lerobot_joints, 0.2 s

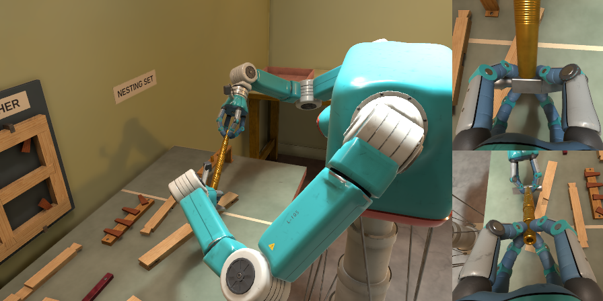R joints 43 36 -30 105 87 -77 103, 442 -75 1032, -1 74 -67, 66 -50 -56, 9, tips 0 -10 121, 13 0 122, 0 13 122, -9 0 121. L joints 29 34 -36 99 -107 65 -92, 441 97 882, 10 -69 -72, -70 -56 44, 28, tips 0 21 122, 21 0 121, 0 -21 121, -21 0 121. Torso joints 509. Base. Camera 70 853 1482, 34 -83 -45, -93 -36 -4
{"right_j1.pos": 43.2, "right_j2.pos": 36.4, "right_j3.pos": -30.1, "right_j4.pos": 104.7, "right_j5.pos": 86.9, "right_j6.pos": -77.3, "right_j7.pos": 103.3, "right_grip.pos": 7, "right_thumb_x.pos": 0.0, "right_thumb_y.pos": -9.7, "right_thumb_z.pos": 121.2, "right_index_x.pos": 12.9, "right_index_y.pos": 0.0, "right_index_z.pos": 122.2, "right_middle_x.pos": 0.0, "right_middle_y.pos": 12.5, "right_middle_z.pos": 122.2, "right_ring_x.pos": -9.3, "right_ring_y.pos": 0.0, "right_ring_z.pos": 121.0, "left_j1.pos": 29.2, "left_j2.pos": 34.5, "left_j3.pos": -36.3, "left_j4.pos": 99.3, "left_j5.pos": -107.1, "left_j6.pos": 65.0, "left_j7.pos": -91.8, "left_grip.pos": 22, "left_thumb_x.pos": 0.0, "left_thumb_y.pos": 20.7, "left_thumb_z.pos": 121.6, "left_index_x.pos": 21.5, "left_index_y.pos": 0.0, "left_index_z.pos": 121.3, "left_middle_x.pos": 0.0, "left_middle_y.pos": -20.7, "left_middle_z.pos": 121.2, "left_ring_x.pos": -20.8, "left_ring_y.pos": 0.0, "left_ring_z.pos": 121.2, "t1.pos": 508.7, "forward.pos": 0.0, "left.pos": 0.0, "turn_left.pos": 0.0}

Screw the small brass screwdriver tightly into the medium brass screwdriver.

{"right_j1.pos": 43.1, "right_j2.pos": 36.0, "right_j3.pos": -29.6, "right_j4.pos": 104.7, "right_j5.pos": 86.6, "right_j6.pos": -78.0, "right_j7.pos": 130.5, "right_grip.pos": 0, "right_thumb_x.pos": 0.0, "right_thumb_y.pos": 0.6, "right_thumb_z.pos": 115.0, "right_index_x.pos": -9.0, "right_index_y.pos": 0.0, "right_index_z.pos": 109.1, "right_middle_x.pos": 2.0, "right_middle_y.pos": -8.5, "right_middle_z.pos": 109.2, "right_ring_x.pos": 6.3, "right_ring_y.pos": 0.0, "right_ring_z.pos": 111.2, "left_j1.pos": 29.0, "left_j2.pos": 34.6, "left_j3.pos": -36.1, "left_j4.pos": 99.5, "left_j5.pos": -106.6, "left_j6.pos": 64.8, "left_j7.pos": -92.4, "left_grip.pos": 10, "left_thumb_x.pos": 2.0, "left_thumb_y.pos": -6.3, "left_thumb_z.pos": 103.6, "left_index_x.pos": -17.5, "left_index_y.pos": 8.0, "left_index_z.pos": 87.3, "left_middle_x.pos": 10.0, "left_middle_y.pos": 9.3, "left_middle_z.pos": 100.2, "left_ring_x.pos": 10.2, "left_ring_y.pos": 10.0, "left_ring_z.pos": 99.2, "t1.pos": 508.8, "forward.pos": 0.0, "left.pos": 0.0, "turn_left.pos": 0.0}
